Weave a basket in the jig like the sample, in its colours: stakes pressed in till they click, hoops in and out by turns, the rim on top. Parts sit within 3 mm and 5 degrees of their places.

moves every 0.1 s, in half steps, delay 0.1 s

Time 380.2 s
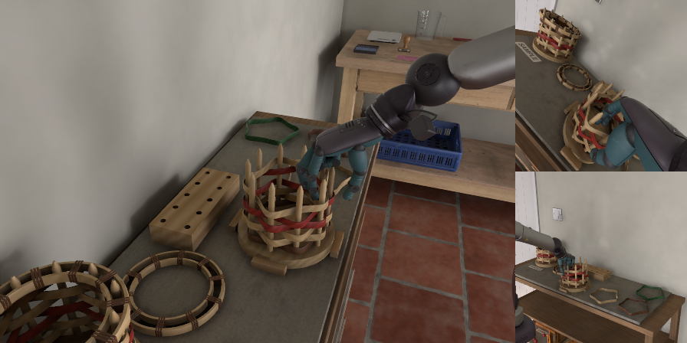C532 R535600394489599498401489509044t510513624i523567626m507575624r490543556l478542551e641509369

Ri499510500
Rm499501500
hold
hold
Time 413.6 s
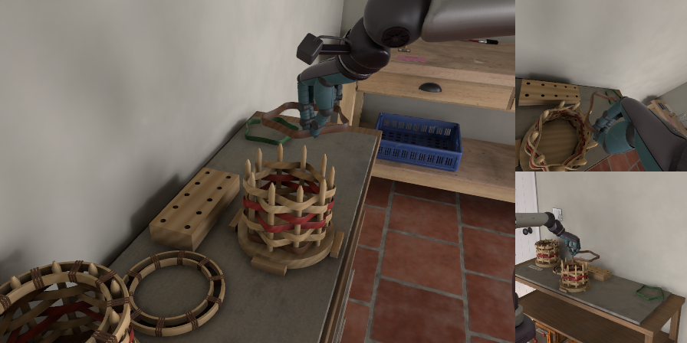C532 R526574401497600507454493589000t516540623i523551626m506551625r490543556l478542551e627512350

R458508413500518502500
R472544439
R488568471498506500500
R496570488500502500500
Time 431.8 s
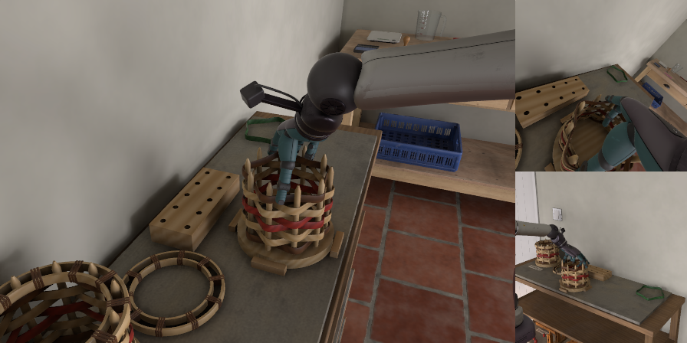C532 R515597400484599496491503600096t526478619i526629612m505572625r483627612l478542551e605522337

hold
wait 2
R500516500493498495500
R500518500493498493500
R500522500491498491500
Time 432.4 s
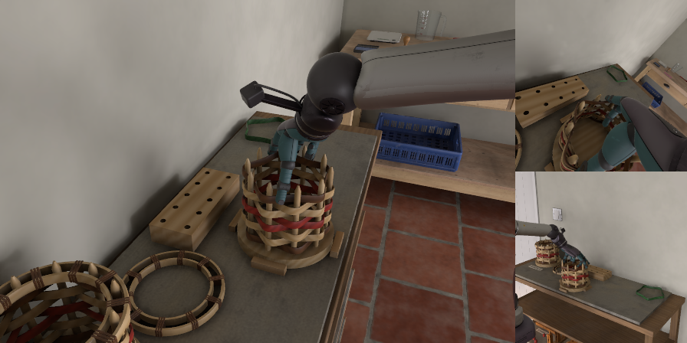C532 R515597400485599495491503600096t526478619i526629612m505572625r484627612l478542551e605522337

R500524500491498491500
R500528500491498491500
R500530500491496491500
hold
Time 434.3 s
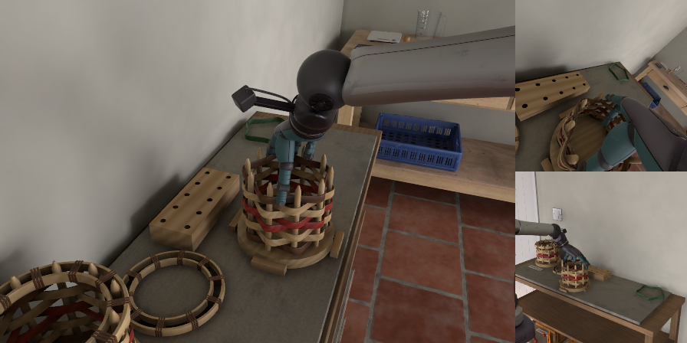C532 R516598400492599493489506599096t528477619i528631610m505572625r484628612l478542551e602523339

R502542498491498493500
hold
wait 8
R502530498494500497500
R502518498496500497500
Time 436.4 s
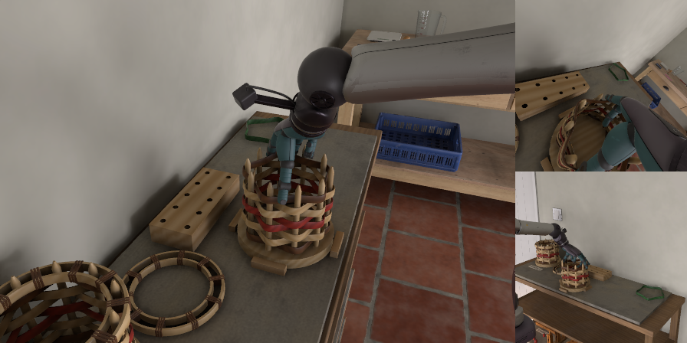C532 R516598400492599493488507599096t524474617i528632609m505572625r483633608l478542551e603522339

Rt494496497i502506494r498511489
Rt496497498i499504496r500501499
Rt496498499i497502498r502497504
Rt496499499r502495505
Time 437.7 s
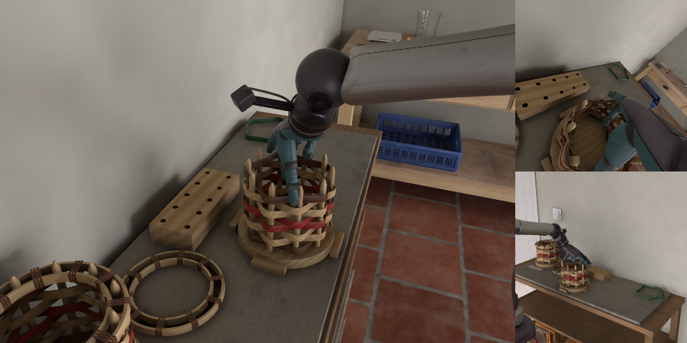C532 R516598400493599493489507599096t508469613i526638603m505572625r483637605l478542551e603522339

R498464502t498502501
R500444502t502501501
R502432502504498497500t500501501
R500430498509500493500t500499500
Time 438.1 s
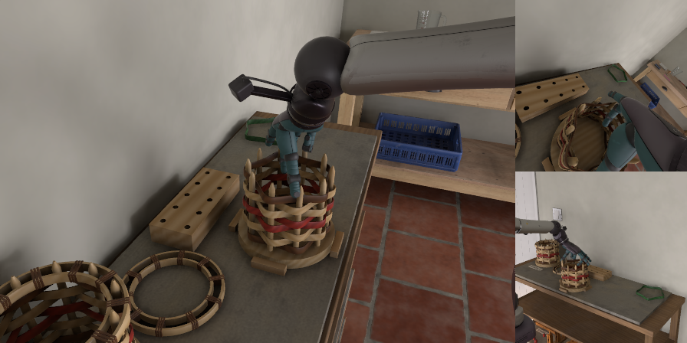C532 R515593400493599493489506599096t505472614i526638603m505572625r483637605l478542551e604521340

R500442498511500489500t504498500
R500458498511500489500t505497499
R502474500507500493500t505496498
hold
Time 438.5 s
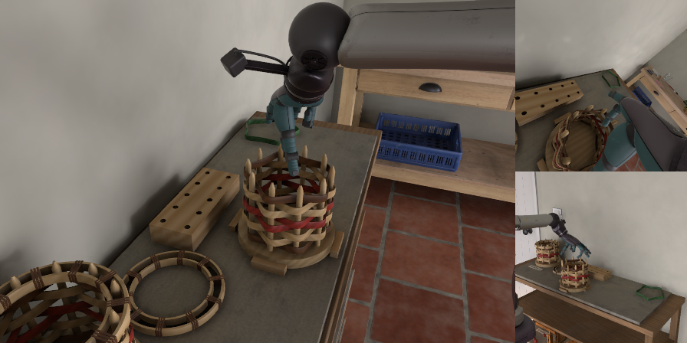C532 R515583400498600498489502599096t510472616i526638603m505572625r483637605l478542551e604522340

hold
R502500502
hold
hold
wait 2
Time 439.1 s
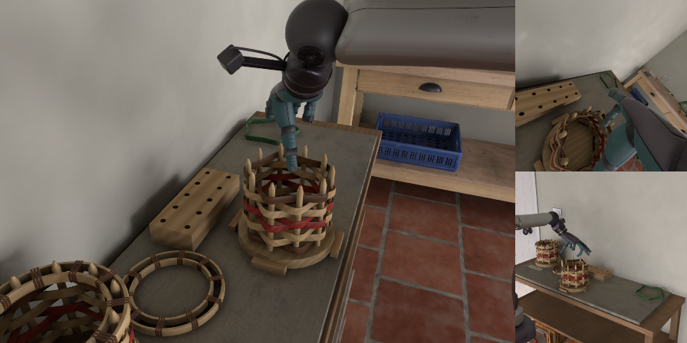C532 R515581400500600500489500599096t512469614i526638603m505572625r483637605l478542551e603522339

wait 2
Rt501508505i499484512m500512500r502449516l500498504
Rt502513507i499478516m501524500r505410494
Rt502514507i498477515m501525501r506415470l500499504
Rt502510504i499486508m501521500r506456456l500499505
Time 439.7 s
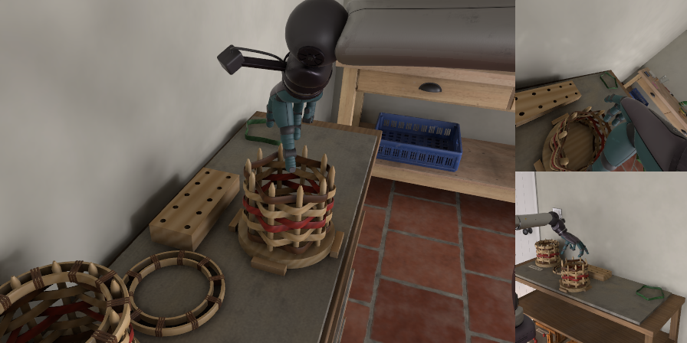C532 R515581400500600500489500599096t514481620i525618618m505594626r488551602l479540554e603522339

Rt501506502i499493504m501512499r502488470
Rt501503501i499493503r500498484l500499503
Ri499494503r500499493l500500502
Rt500501501i500496502
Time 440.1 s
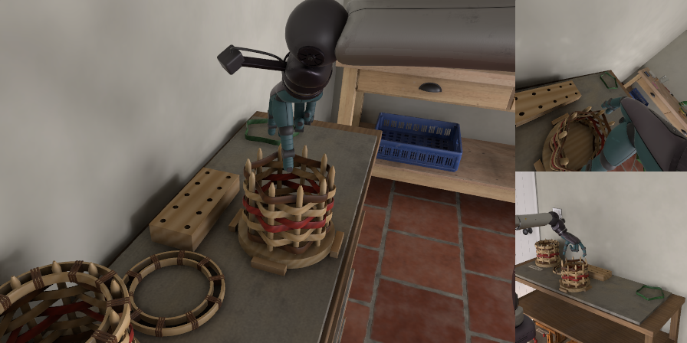C532 R515581400500600500489500599096t515487622i524608623m506606625r490540571l479539559e603522339

Rr500500498
Rr500500498
Rr500500498
R497498492500498500500t500513501i500488501m500487500r500501497
R489498479500494500500t500512501r500501498
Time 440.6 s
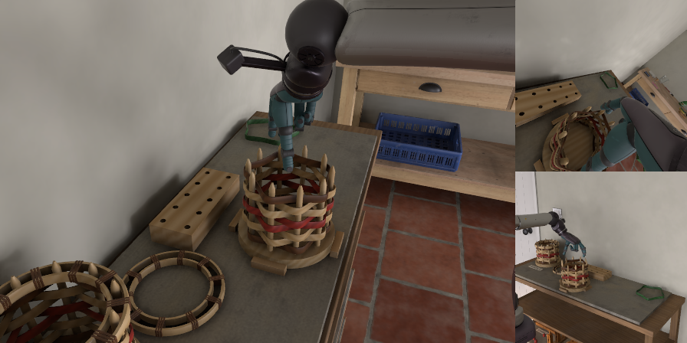C532 R515581400500600500489500599096t515487623i524606624m506606625r490539568l478539560e603522339

R479498466500484500500t500512501i500487500m500488500
R476498459500472500500t500507501i500489500m500488501
R474498457500462500500i500488500m500488500
R474498453500456500500t500504499i500488500m500488500
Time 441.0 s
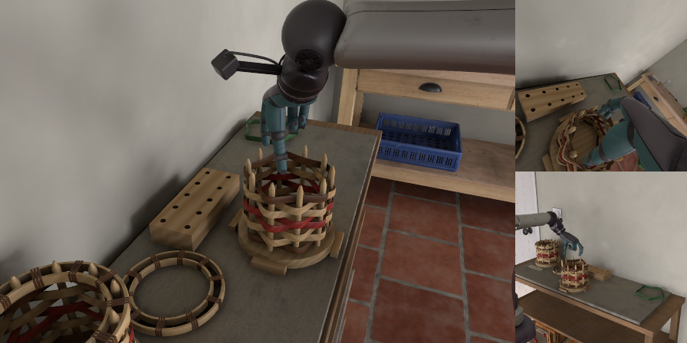C532 R512581395500600500481500598072t515503626i524589625m506590625r490540566l478539560e604522339

R471500449500454500500t500507499i500495500m500495500
R469504446500454500500t500508499i500495500m500495500
R469512446500454500500t500510500
R467520448498454500500t500503500i500496500m500496499
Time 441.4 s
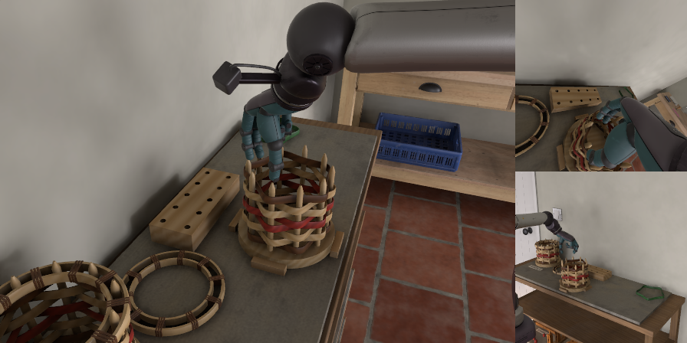C532 R506582386501600500456500590054t515510624i524579625m506579625r490540566l478539560e607520340

R467534446498454502500t501516498i499490499m500490498r500500498l501500498
R467552446498454502500t501504500i500498500m500498500r500500499l501500500
R466570444500454502500t500501500i500503500m500503501r500500501
R466584442500454500500r500500501l500500501
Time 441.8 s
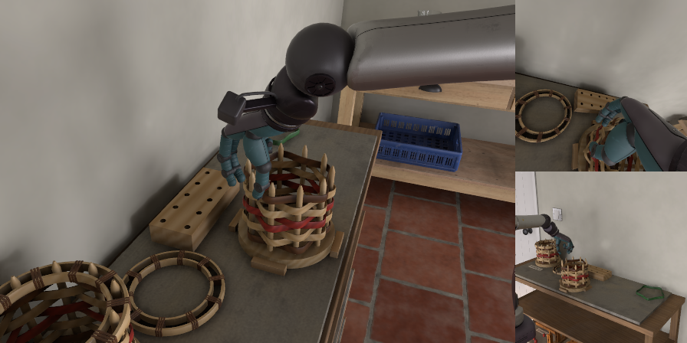C532 R500587377500600500433500574034t515522624i523571625m506571624r490540565l479539559e607520342

R466592442500454500500
R466596444500454500500t500499500
R471592447500456502500
R474584455498460502500
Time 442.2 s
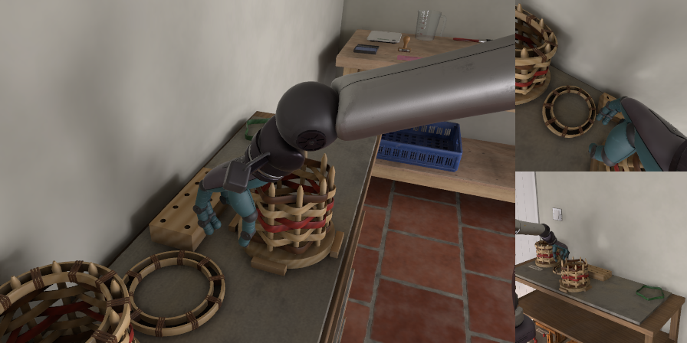C532 R493605365501600500413501550044t515518624i524576625m506576625r490540566l479539560e600523343

R481576466498470502500
R489572477
R496556488
R499532496
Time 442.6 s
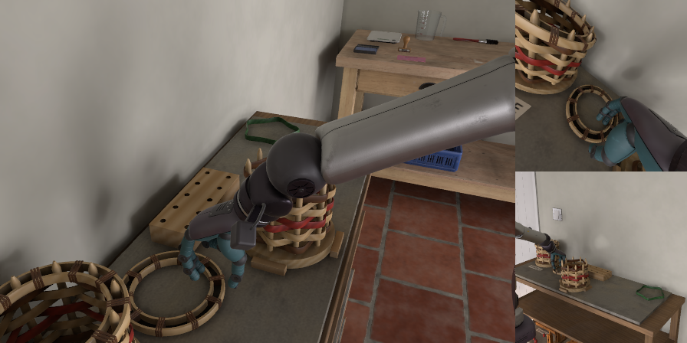C532 R489618360500600500406500535044t515518624i524576625m506576625r490540566l479539560e594526343

R502512500
hold
hold
hold
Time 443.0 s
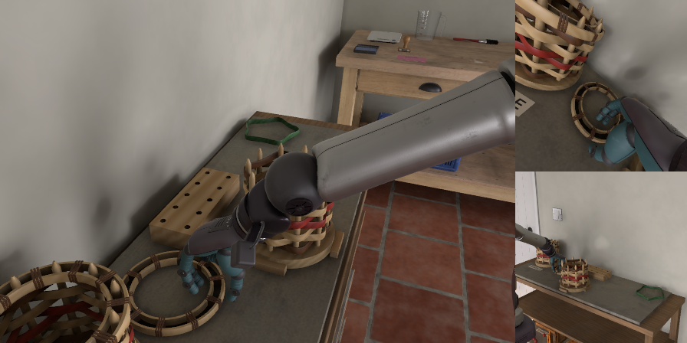C532 R489621359500600500406500535044t515518624i524576625m506576625r490540566l479539560e593526343

R502498502
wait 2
R500506500500498500500t500512500i500488500m500488500
R500514500500498498500
R500522500t500511500i500488500m500487500
R502522500t500503499i500497499m500497499
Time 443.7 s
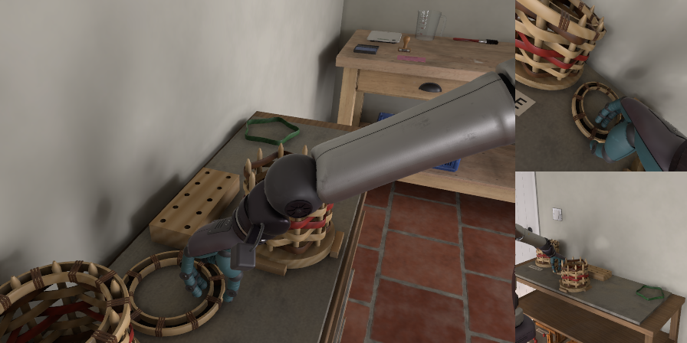C532 R489622359500600500406500535026t515526624i524567626m506567626r490540566l479539560e592527343

R502518502t501511496i499494498m500494497r500501498l500500498
R504516501t501506498i500498499m500497498r500500497
Ri500497500r500500497l500500498
Rt501508498m500496499r500500498
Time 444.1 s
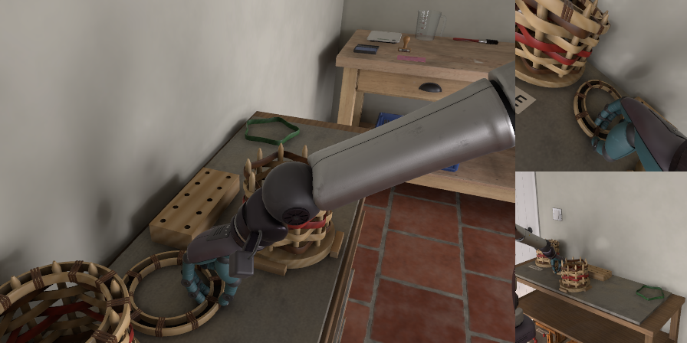C532 R489625359501600500406501534020t515529623i524564625m506564625r490540565l479539558e591528343

Rt501509498i499496499l500501499
Rt502510498i499495499m500495499r500501499
Rt502511497i499495498m499494498r500501499l501500499
Rt502513497i499494498
hold
R504498501t503515496i499493498m500493498r500500499l500500499
R504476501
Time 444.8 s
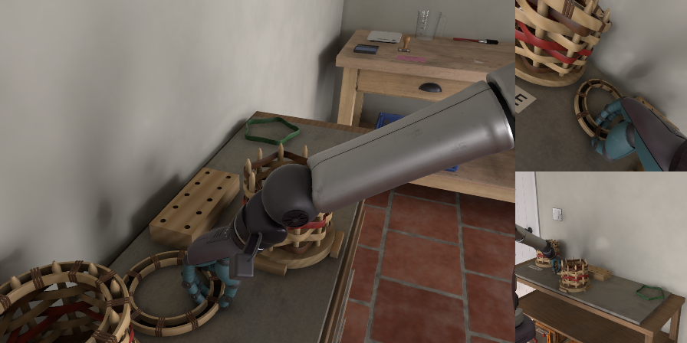C532 R489626359501600500406501534019t514530624i523563625m506564625r490541562l479540556e591528343

R506446503t503517495i499492498m500491497r500500499
R506404503
R507378505t502519494i499490497m499490496r500501499l500501499e546466514
R507364505e548468514
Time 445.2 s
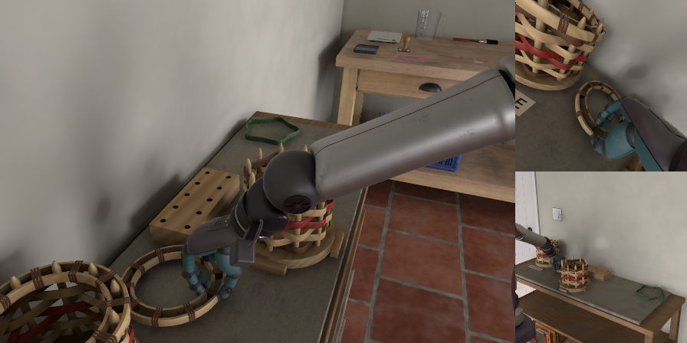C532 R489619359501600500406501534019t516530624i523564625m506564625r490541561l479540555e594525344

R509362505t502521493i499488496m499489495r500500499
R513362510
R524372517t502523492i498487496m500488495r500500499
R554406539500502502500
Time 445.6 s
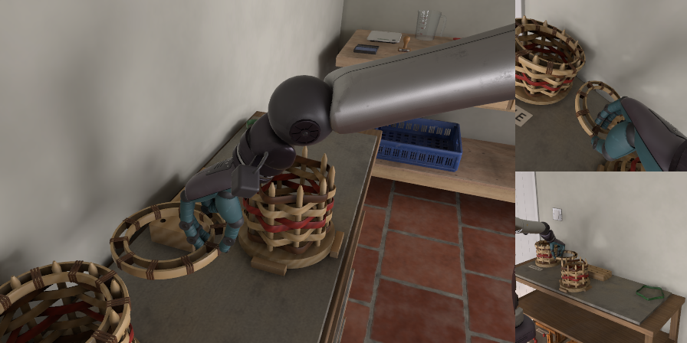C532 R490595360501600500406501534018t516530624i524563625m506564625r490541560l478541554e602520347

R583446562500504502500t502525491i498487496m500487495l500500499
R605476577500504502500t502526490i498486495r500500499
R610490582502506502500t502527489m499486494
R612494584503506504500t503528489i498485495
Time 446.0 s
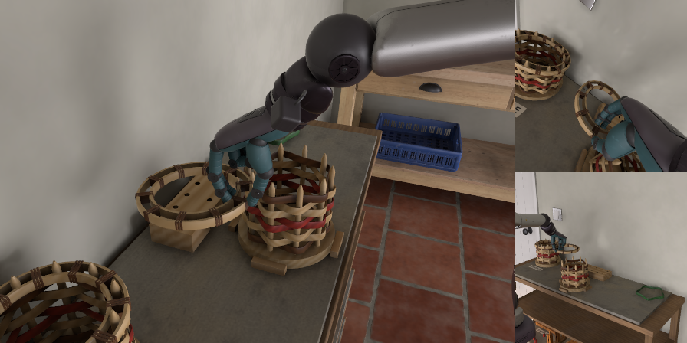C532 R502583369500600500407500536018t515531624i523563625m507563625r490542559l478541554e615514354

R612496584503506504500t503529488m498485493r499501499l501500499
R614494584500506502500
R610496582500506502500t503531487i498483494m499484493
R594502568
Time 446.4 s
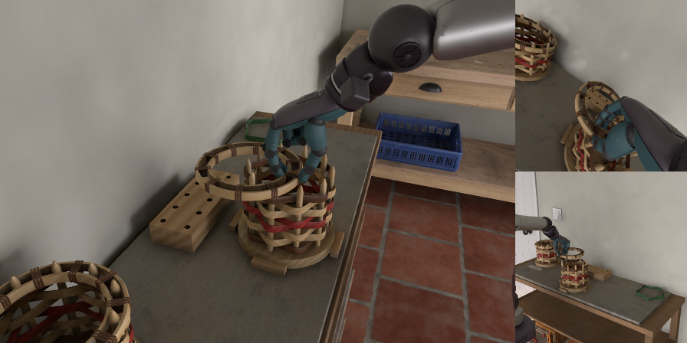C532 R521582383498600501408498539018t515531624i523563625m506564625r490542558l479541553e634509364

R574508555t504532486i498482493m499483492r500500499l500501499
R545508532502502500500t504534485i497482493
R522504515t504534484m498482491r500501499
Rt504534485r500501499l500500499
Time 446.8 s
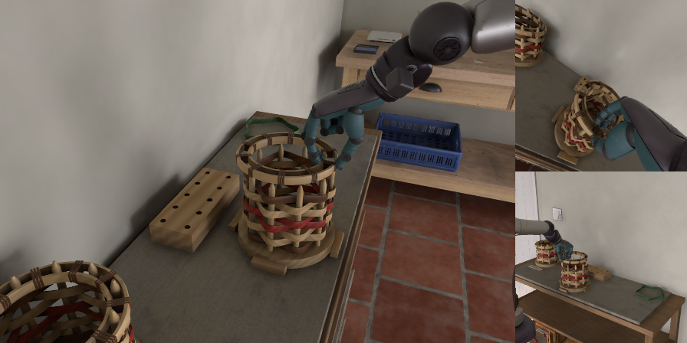C532 R534583393497600501409497541017t515531624i524563625m506563625r490542557l478541552e647510373

R502498502500500500500t504533485m500483492
Rr500500499
hold
Rt503532486i498483493m499484492
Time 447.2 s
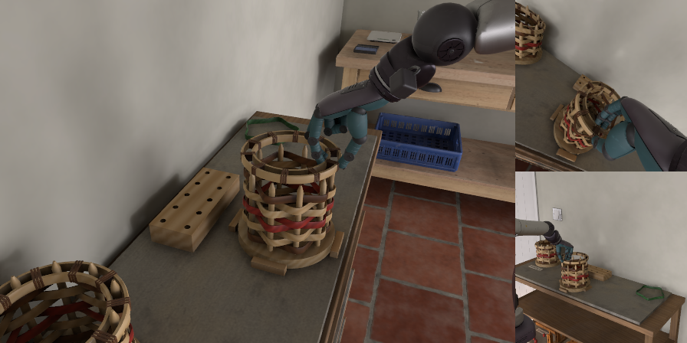C532 R535583393497600502409497541017t515531624i523563625m507563625r490543556l478541551e648510373

R502500500
Rt503530487i498484494m498484493
hold
Rt503531487
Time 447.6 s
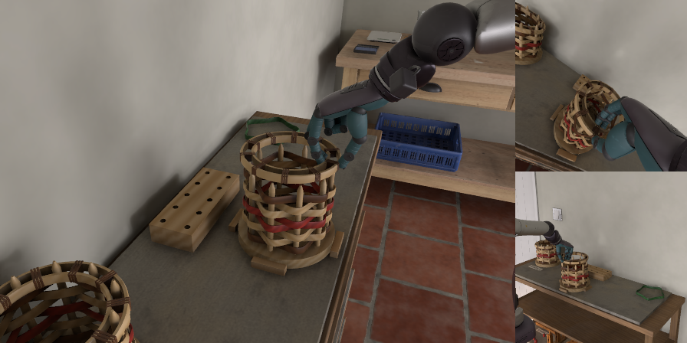C532 R535583393497600502409497541017t515531624i523563625m506563625r490543556l478541551e648510373

hold
hold
R503502506504498501500
R505506507506494501500
R505510507
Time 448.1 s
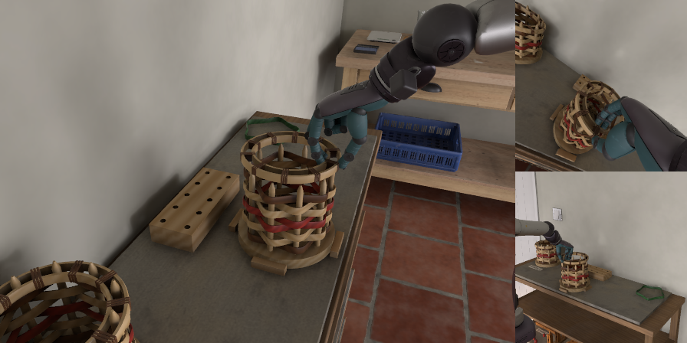C532 R535584394497600503408496540017t515531624i523563625m506563625r490543556l478541551e648510373

R505514505
R503518504
R502520502
R502520500
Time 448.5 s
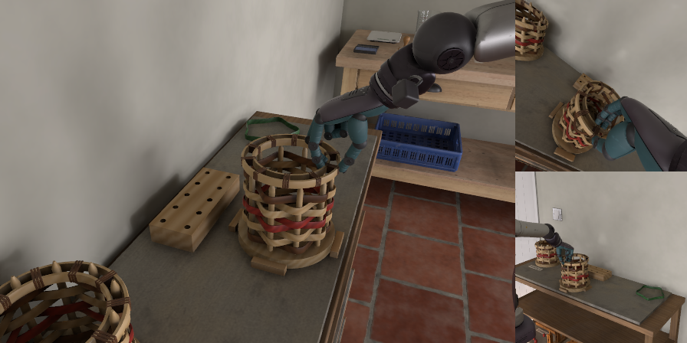C532 R535587394497600504408496539017t515531624i523563625m506563625r490543556l478541551e647510373

R502520500
R502520500
R502520502
hold
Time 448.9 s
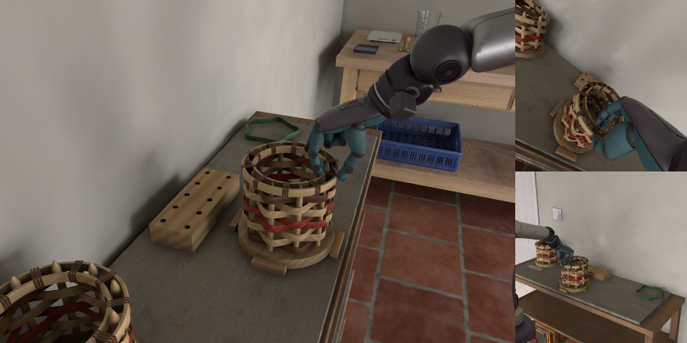C532 R535591394497600504408496539017t515531624i523563625m506563625r490543556l478541551e646509372

R502506502
hold
hold
hold
Rt501516495i499492498m500492497
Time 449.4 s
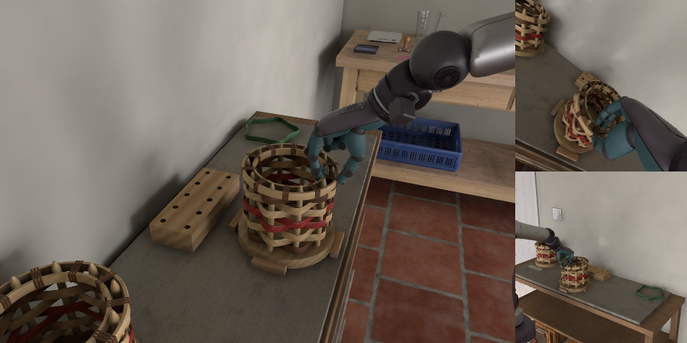C532 R536591394497600504408495539018t515531624i523563625m506563625r490543556l478541551e646509371

Rt500501500i500499500m500499500
Rt500498500i500502500m500502500
Rt500496500i500504500m500504500
Rt500490500i500511500m500510500r500499502l500499501
Rt500488500i500512500m500512500r500498504l501497503
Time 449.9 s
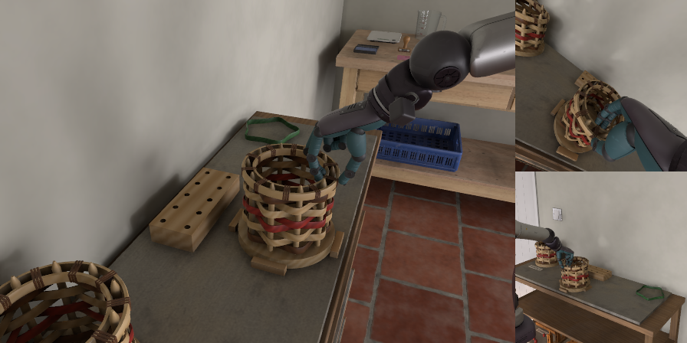C532 R536591394497600504408495539025t515527624i523567625m506567626r490543556l478541551e646509371

Rt500492500i500508500m500508500r500499503l501498505
Rr500499506l501499503
Rl500500502
Rr500499505l500500502
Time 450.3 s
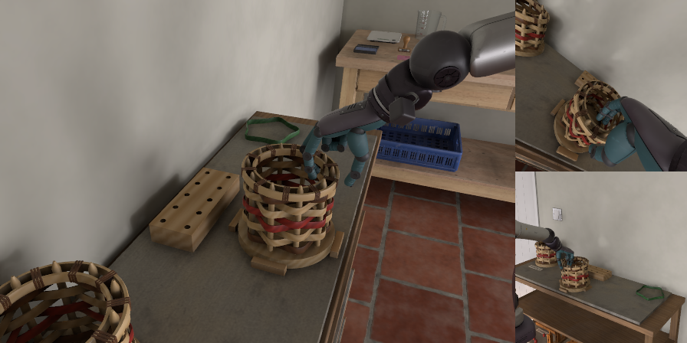C532 R536591394497600504408495539045t515517624i524576626m506577626r490541562l478539555e646509371

R500486500r500500502
R498462502r500500502l501500502
R489444506l501500502
R475440511
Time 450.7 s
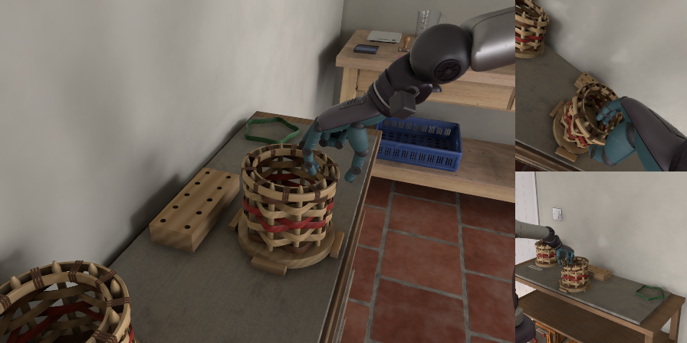C532 R535587395497600504408495539045t515517624i524576626m506577626r490540566l479539558e647509372

R471454510l500500502
R479474507l500500501
hold
hold
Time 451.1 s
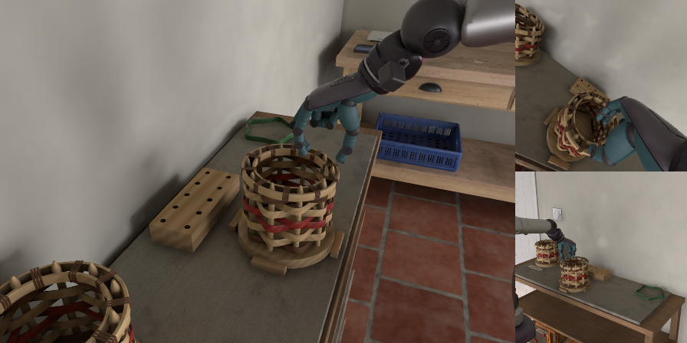C532 R531581396497600504408496539045t515517624i524576626m506577626r490540566l479539560e644509371

R502498502
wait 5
R479500511t500505500i500495500m500494500
R458502522500502498500
R435506531498504498500i500494500m500494500
